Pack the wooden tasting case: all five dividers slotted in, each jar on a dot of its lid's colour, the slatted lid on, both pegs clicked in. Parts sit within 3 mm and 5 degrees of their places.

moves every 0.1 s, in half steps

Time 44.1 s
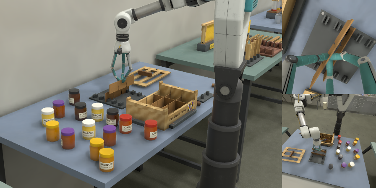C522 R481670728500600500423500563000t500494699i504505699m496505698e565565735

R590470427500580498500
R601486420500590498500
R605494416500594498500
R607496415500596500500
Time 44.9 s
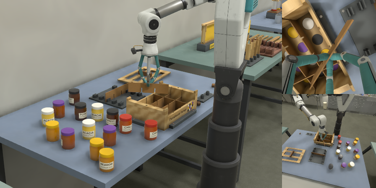C522 R514666702500600501513499599000t500494699i504505699m496505698e587561740

R599498420498590500500
R577506438498570500500
R554514456500548498500
R526514476500526498500
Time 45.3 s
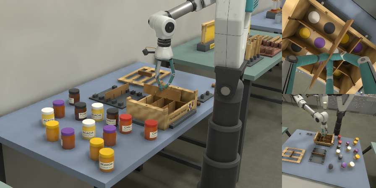C522 R528667691500600500553500585000t500494699i504505699m496505698e594562740

hold
hold
hold
hold
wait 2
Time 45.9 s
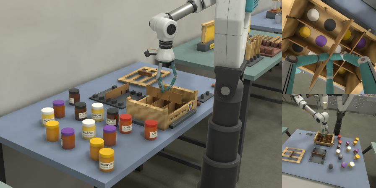C522 R529669690500600500557499582000t500494699i504505699m496505698e594563740

hold
R500498498
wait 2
R498508498498500500500
R498516500494500498500
R498520500
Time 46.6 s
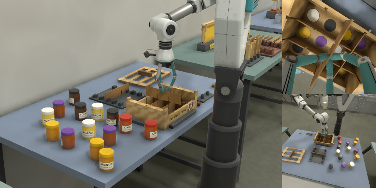C522 R529670690501600499557500582000t500494699i504505699m496505698e594563740

R500520502
R500514500
R500510500
R500508498502500502500
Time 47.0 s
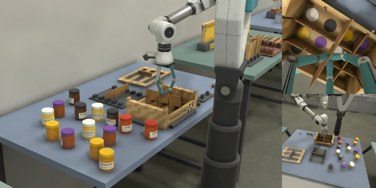C522 R529673691502600498557501582000t500494699i504505699m496505698e593564740

R502508496502500504500
R502514494504500504500
R504520494
R502532494502500502500
